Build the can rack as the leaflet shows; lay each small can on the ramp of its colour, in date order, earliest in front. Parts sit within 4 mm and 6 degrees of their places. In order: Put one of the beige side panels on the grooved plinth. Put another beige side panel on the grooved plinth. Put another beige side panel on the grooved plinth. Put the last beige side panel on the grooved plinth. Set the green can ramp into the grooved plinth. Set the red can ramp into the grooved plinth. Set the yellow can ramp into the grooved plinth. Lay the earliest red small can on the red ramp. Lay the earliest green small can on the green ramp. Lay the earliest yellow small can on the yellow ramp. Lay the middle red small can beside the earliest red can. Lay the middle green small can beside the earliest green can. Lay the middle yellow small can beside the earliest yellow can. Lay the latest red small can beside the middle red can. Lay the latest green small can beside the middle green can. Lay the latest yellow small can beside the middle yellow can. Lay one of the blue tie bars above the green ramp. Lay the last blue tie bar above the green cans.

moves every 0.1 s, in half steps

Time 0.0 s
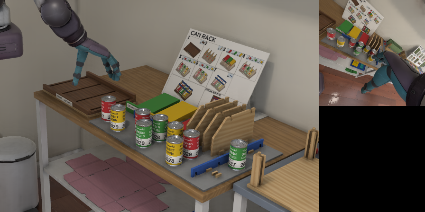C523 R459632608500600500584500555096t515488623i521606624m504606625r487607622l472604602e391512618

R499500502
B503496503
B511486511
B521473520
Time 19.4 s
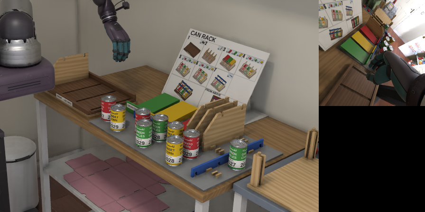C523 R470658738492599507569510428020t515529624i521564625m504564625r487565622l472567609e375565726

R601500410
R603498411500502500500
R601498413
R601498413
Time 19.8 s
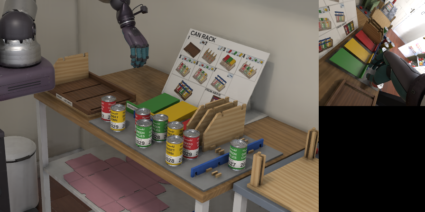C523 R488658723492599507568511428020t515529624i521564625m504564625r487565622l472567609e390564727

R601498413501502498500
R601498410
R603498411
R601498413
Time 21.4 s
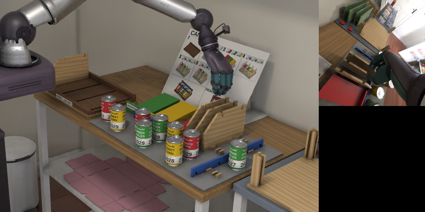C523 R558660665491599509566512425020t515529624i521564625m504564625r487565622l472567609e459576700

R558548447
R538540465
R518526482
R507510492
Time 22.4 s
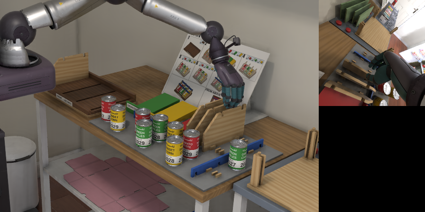C523 R565668659492599509566512425020t515529624i521564625m504564625r487565622l472567609e467584693

R497540500
R497548500
R497548500
R497538500
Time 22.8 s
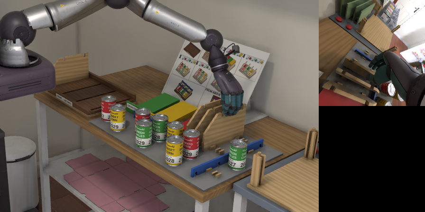C523 R565675659492599509566512425020t515529624i521564625m504564625r487565622l472567609e468589693

R496524499
hold
R497502497
hold
hold
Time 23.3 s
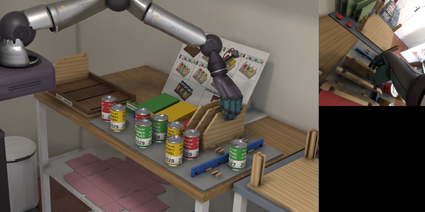C523 R565679659492599509566512425020t515529624i521564625m504564625r487565622l472567609e469590693

hold
hold
R497498500
R496498502
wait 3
Rt500507500i500496500m500496501r500495500
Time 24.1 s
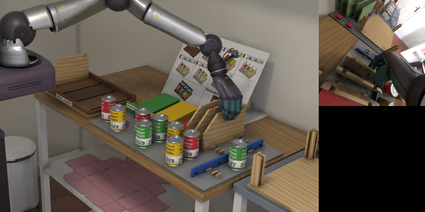C523 R565679659492599509566512425020t515529624i521564625m504564625r487565622l472567609e469590693

Rt500510499i500494499m500493498r500496501
Rt501510499i500494499m500493498r500496500
Rt501508499i500493498m500492497r500495499
Rt501509498i500493498m500493497
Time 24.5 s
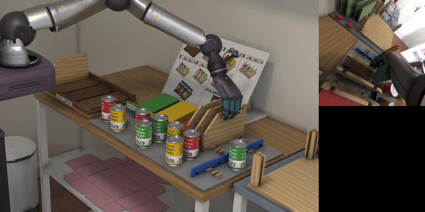C523 R565679659492599509566512425005t516538624i521558624m504558624r487559622l472567609e469590693

Rt501513497i500493498m500493497r500497500
Rt501515496i500493498m501492496
Rt501517495
Rt501518494i499492497r501498499
Rr501497499
hold
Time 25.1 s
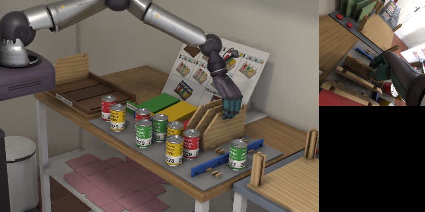C523 R565679659492599509566512426003t516539625i521557624m505556623r488557622l472567609e469590693

hold
R498482499
R498460499
R498428499e487468502
R497402500e483454501
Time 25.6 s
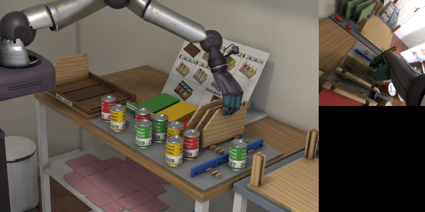C523 R565673659492599509566512425003t516539625i521557625m505556623r488556622l472567609e468587693

R497384500t498506497m500493497r499501500e480448499
R496372502t498508496m499492496e480442496
R486370507r499502500e472438499
R474378518t499515493m500492495r500501500e462438510
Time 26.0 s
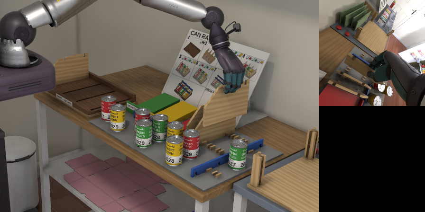C523 R564653659492599509566512425003t515536625i521555624m503554622r487557622l472567609e464577693

R445412540t500521491m501492495
R418450561r501499500
R398480576
R392494579498498499500
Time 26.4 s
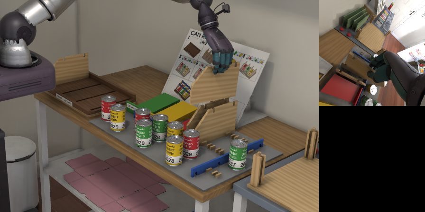C523 R553641668492599509566512425002t515537624i521556624m503553622r488556622l472567609e452566701

R392500579
R392502579
R391502580
R391500580e399480550
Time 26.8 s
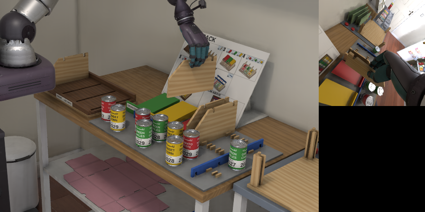C523 R535642682493599508566511426002t515537624i521556624m503553622r488556622l472567609e434559711

R392500579499498502500
R392502579
R392502579
R392500579
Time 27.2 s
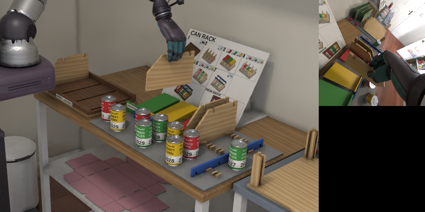C523 R516642697493599508567510426002t515537624i521556624m503553622r488556622l472567609e416556718

R392500579500498500500
R394500577498498499500
R395502579
R395502579
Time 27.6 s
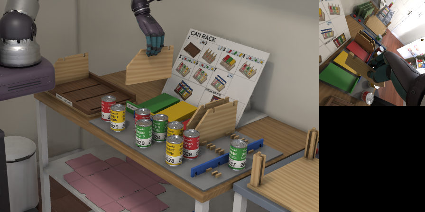C523 R497642711494600507568509427002t515537624i521556624m503553622r488556622l472567609e397555721

R394502577499500502500
R394500577e407512501
R394502577499498502500
R394502577
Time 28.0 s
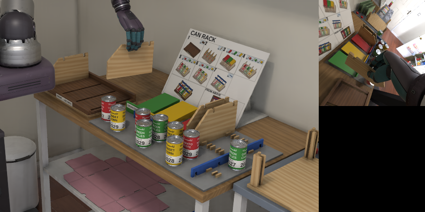C523 R479643725494600506568509427002t515537624i521556624m503553622r488556622l472567609e381556721

R394502577500498500500
R394500577
R395500579500498500500
R395500579
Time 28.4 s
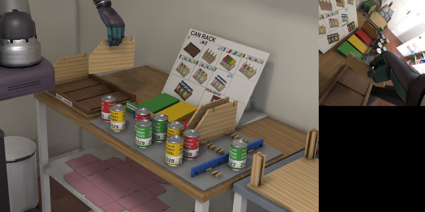C523 R461643739495600506569508428002t515537624i521556624m503553622r488556622l472567609e367559719

R395500579
R394500577
R394502577499500502500e447530494
R395508576498498499500e453534499
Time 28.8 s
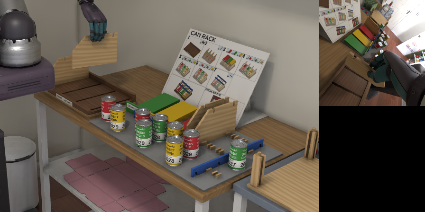C523 R442644753495600505569508428002t515537624i521556624m503554622r488556622l472567609e357562717

R406532569e461542506
R420560556e471548515
R449588535
R474600518
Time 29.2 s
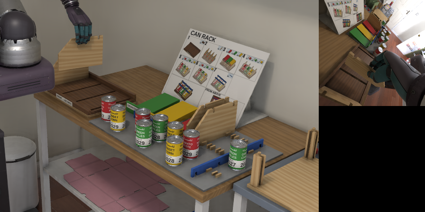C523 R428653764496600505570506428002t515537624i521556624m503554622r488556622l472567609e351570719

R492590503
R500568497
R501538496
hold
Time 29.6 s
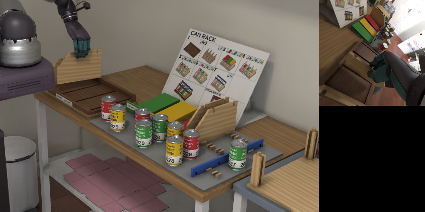C523 R427666765495600505570507428002t515537624i521556624m503554622r488556622l472567609e351577722

hold
hold
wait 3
R501498496
hold
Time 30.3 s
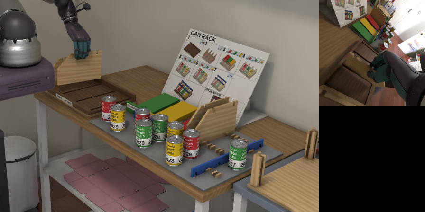C523 R427667765495600505570507429002t515537624i521556624m503554622r488556622l472567609e351577723

hold
hold
R504504501502492501500
R507514504500486503500
R507526504500486503500
